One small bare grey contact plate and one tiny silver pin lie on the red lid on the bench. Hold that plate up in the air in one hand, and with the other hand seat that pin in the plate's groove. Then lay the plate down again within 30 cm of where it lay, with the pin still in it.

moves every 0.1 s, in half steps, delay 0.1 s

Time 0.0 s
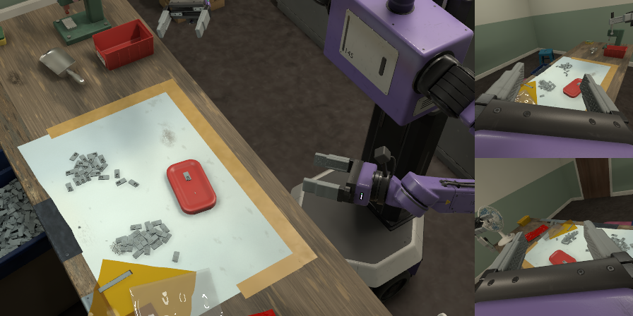C550 R465763566477507403405520523094e533768682 L539764456406507533533530589094e672776455

hold
R500504500 L500506500
R500518500e500518500 L500518500e500518500
R500536500e500536500 L500536500e500536500
R500554500e500550500 L500552500e500550500
R500564500e500556500 L500562500e501556502
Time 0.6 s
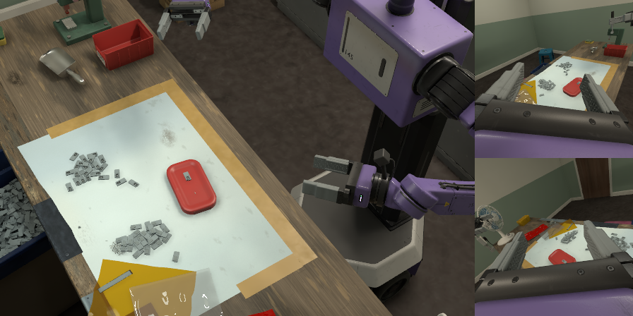C550 R465766566477507403405520524094e533770682 L539767456406507533533530589094e672779455

R500562500e500554500 L500562500e501556502
R500554500e500554500 L500556500e500554500
R500552500e500554500 L500552500e500554500
R500546500e500552500 L500546500e499550498
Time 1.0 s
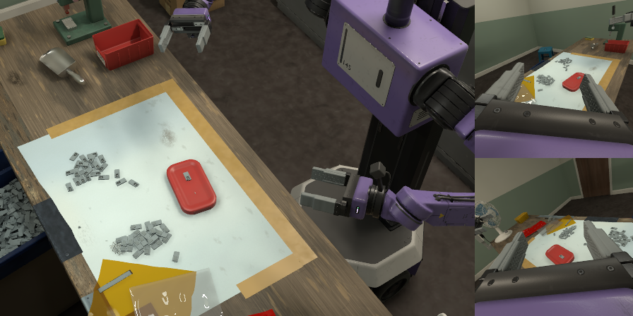C550 R465776566477507403405520524094e533779682 L539778456406507533533530589094e672788455

R500536500e500546500 L500534500e499544498
L500518500
R500506500
hold
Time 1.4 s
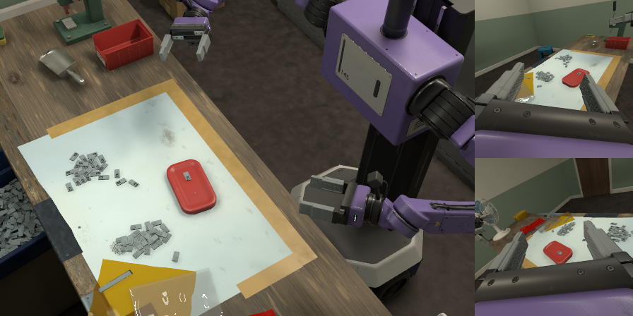C550 R465783566477507403405521524094e533787682 L539784456406507533533530589094e672796455

hold
R500506496501498502497 L493506503505494497500
R501512488503496501494 L485512505510488493500
R500518482505492502500 L472520511516480488500
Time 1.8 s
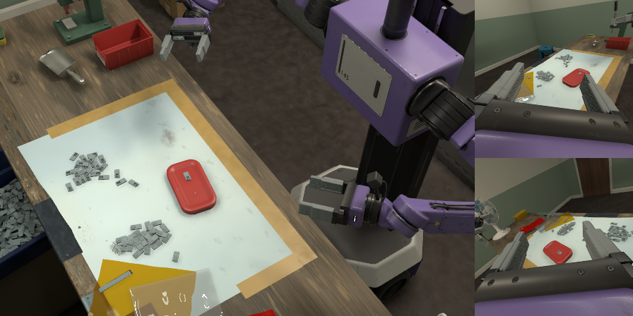C550 R465783565478507403405520523088e532787682 L539785457405507531532529590094e672796455

R500522478506492504500 L467522514520474486500
R501518484 L475516512517480490500e494454487
R502510490503496501500 L486508509e496460491
Le500470496
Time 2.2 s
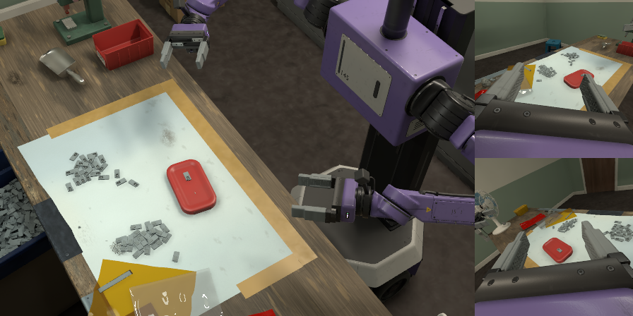C550 R465787562482510402404518520088e529786680 L534788459403512520521517596094e671787453

hold
R500500500 Le501478497
hold
Re498498501 Le500474500
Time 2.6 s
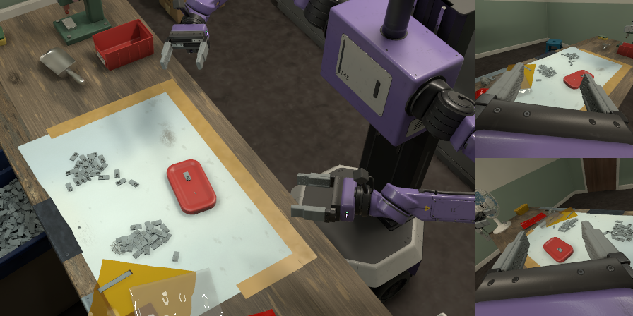C550 R465787562483510402404518519088e529785680 L534788459403512520521516596094e671784453

hold
Re498500501 Le500476500
hold
Re498500501 Le500478500
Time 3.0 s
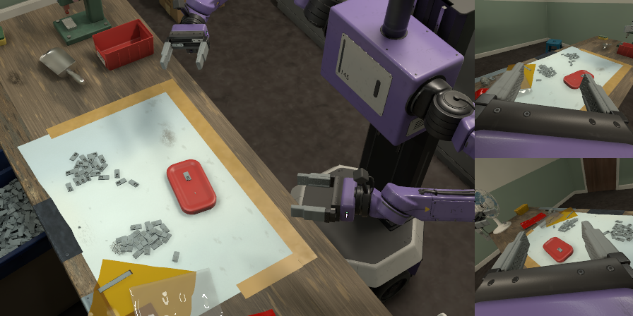C550 R465787562483510402404518519088e529785680 L534788459403512520521516596094e671780453

hold
Re498500501 Le500478500
hold
Le499478503
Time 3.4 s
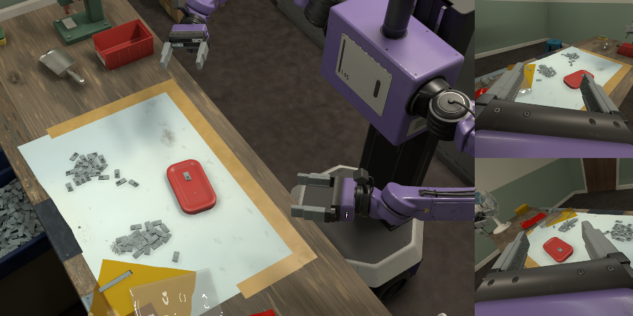C550 R465787562483510402404518519088e529785680 L534788459403512520521516596094e671777453

Le496478502
hold
Le496476502
L500498500
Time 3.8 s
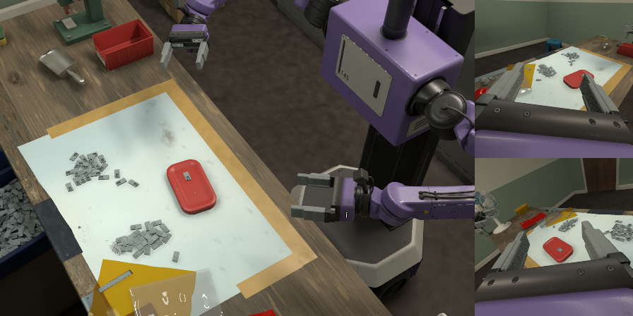C550 R465787562482510402404518519088e529786680 L534788459403512520521516596094e671774453

Le496474502
hold
Le496476502
Le496476502
